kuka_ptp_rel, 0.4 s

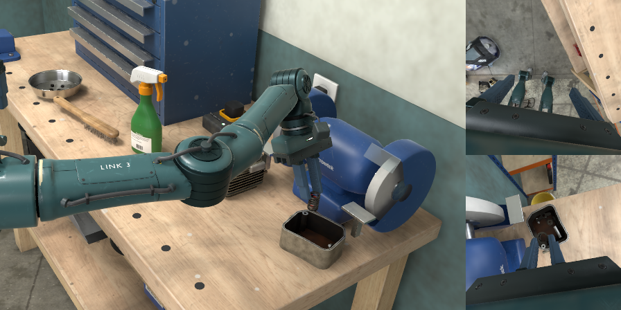R joints 84 66 -74 49 -121 102 -67, 427 -680 121, -22 -32 -92, -72 69 -7, 21. L joints 111 13 -89 90 110 -95 78, 417 -8 227, 0 0 -100, 0 -100 0, 110. Torso joints 397. Camera -474 -622 725, 85 9 -52, 15 -99 7

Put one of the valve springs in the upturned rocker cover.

R: PTP_REL {A1 -5.75, A2 0.29, A3 0.12, A4 -1.84, A5 3.50, A6 -5.57, A7 -0.46}
R: GRIP(16.8)
